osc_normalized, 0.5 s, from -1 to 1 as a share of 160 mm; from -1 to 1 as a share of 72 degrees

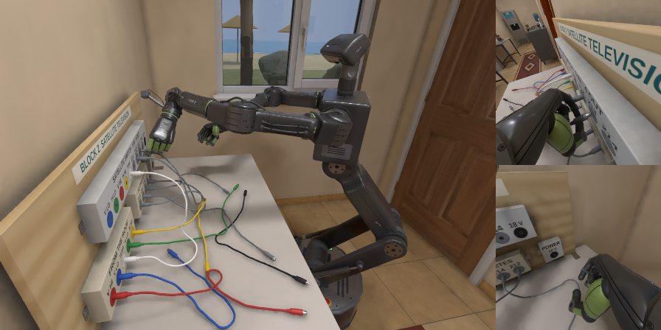R 558 185 158, 20 60 -77, 95 -32 0, 10, tips 17 29 106, 17 64 108, 6 43 74, -10 40 66, -22 39 60. L 633 434 204, 38 21 -90, 46 -89 -1, 1, tips 19 -35 106, 20 -57 108, 7 -45 62, -10 -43 55, -22 -42 50. Base. Camera 56 1074 574, 28 -85 -45, -94 -33 3

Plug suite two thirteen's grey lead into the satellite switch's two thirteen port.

[0.000, 0.000, 0.000, 0.000, 0.000, 0.000, 0.79, 0.000, 0.000, 0.000, 0.000, 0.000, 0.000, 0.000, 0.000, 0.000, 0.000, 0.000, 0.000, 0.000, 0.000, 0.000, -0.014, -0.021, -0.040, -0.008, -0.003, 0.041, 1.00, 0.000, 0.000, 0.000, 0.000, 0.000, 0.000, 0.000, 0.000, 0.000, 0.000, 0.000, 0.000, 0.000, 0.000, 0.000, 0.000, 0.000, 0.000]
